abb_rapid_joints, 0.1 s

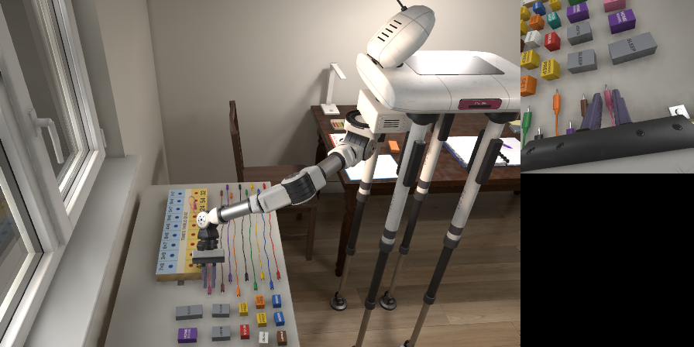R joints -46 91 125 72 -61 -80 53, 807 317 788, 0 70 -71, 100 -1 -1, 18. Torso joints 673. Base. Camera 735 1275 1907, -8 -82 -56, -100 8 2
MoveAbsJ [-46.4,90.5,125.2,72.0,-61.2,-80.1,53.0], vmax, fine, tool0;
g_MoveTo 18.5;
Set_torso [673.2];
Set_base [0.0,0.0,0.0];

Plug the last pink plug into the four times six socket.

MoveAbsJ [-46.2,89.5,125.5,71.2,-60.5,-79.6,52.8], vmax, fine, tool0;
